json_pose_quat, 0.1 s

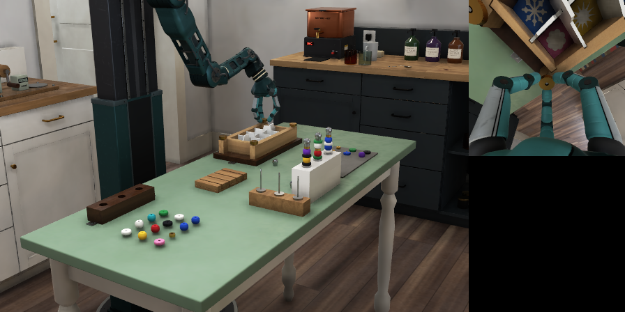R 124 476 82, 0 -1 -100, -93 -36 1, 25, tips 0 -21 151, 18 10 151, -18 10 151. Base. Camera 1353 -1412 644, -56 77 -30, 81 58 -2
{"arm": {"position": [0.124, 0.476, 0.082], "rotation": [0.005, 0.826, -0.564, 0.001], "gripper": 0.025, "thumb": [0.000, -0.021, 0.151], "index": [0.018, 0.010, 0.151], "middle": [-0.018, 0.010, 0.151]}, "base": [0.000, 0.000, 0.000]}

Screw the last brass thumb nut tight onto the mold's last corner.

{"arm": {"rotation": [0.001, 0.941, -0.339, 0.001], "gripper": 0.026, "thumb": [0.000, -0.024, 0.152], "index": [0.019, 0.010, 0.153], "middle": [-0.020, 0.011, 0.152]}}
